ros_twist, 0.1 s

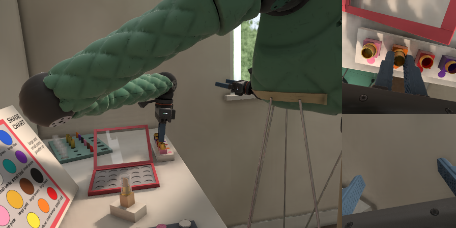R 510 -449 1004, 99 -2 17, -2 -100 1, 110. L 528 75 849, 9 10 -99, 72 -70 -1, 16. Base. Camera -110 883 1155, 57 -79 -20, -82 -58 -5

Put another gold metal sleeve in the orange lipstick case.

right_twist: {linear: {x: 0.000, y: 0.000, z: 0.000}, angular: {x: 0.00, y: 0.00, z: 0.00}}
right_gripper: {position: 0.110}
left_twist: {linear: {x: 0.002, y: -0.001, z: -0.022}, angular: {x: 0.00, y: 0.00, z: 0.00}}
left_gripper: {position: 0.010}
cmd_vel: {linear: {x: 0.000, y: 0.000}, angular: {z: 0.00}}
